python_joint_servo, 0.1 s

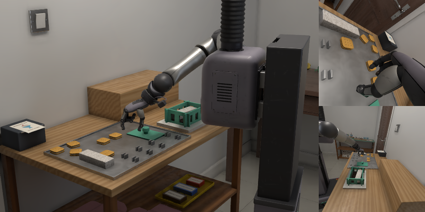R joints 115 70 40 130 36 34 -117, 443 -143 875, 11 5 -99, 89 44 12, 30, tips 12 10 104, 13 68 105, 5 37 63, -8 33 55. Torso joints 766. Base. Camera -227 1186 1421, 37 -88 -30, -92 -38 -1
arm.servo_j([2.013, 1.215, 0.702, 2.272, 0.630, 0.588, -2.045])
arm.gripper.move(0.030)
arm.move_thumb(0.012, 0.010, 0.104)
arm.move_index(0.013, 0.068, 0.105)
arm.move_middle(0.005, 0.037, 0.063)
arm.move_ring(-0.008, 0.033, 0.055)
torso.move(0.766)
base.move(0.000, 0.000, 0.000)

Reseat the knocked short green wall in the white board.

arm.servo_j([2.011, 0.946, 0.693, 2.144, 0.771, 0.418, -2.132])
